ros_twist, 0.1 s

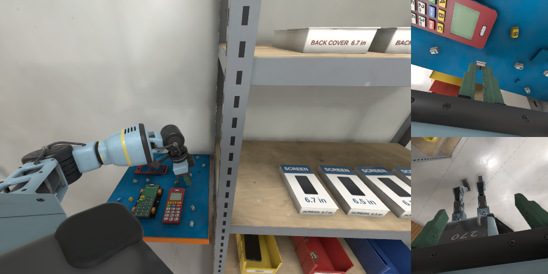R 264 -141 357, 0 0 -100, 0 -100 0, 110. L 474 403 58, 16 -14 -98, 71 71 1, 13. Base. Head 39 32. Camera 152 56 547, 66 54 -52, 63 -78 0

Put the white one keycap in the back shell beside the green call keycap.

right_twist: {linear: {x: 0.000, y: 0.000, z: 0.000}, angular: {x: 0.00, y: 0.00, z: 0.00}}
right_gripper: {position: 0.110}
left_twist: {linear: {x: -0.194, y: 0.086, z: 0.008}, angular: {x: -0.11, y: 0.01, z: -1.85}}
left_gripper: {position: 0.010}
cmd_vel: {linear: {x: 0.000, y: 0.000}, angular: {z: 0.00}}
head: {pan: 0.00, tilt: 0.00}
